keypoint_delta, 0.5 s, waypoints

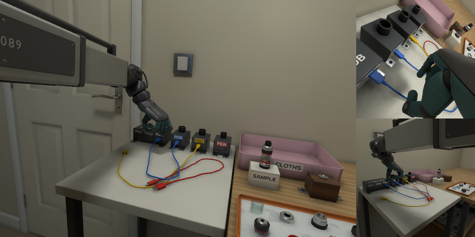R -68 238 737, -8 99 7, 97 9 -21, 12, tips 17 26 105, 17 70 105, 7 35 83, -8 30 73, -18 31 67. Base. Camera 302, 1 22 98, 100 -6 0

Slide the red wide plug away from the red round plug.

R518485429494499461497500505t500500500i500500500m499502504r500501504l500501503 B500500500
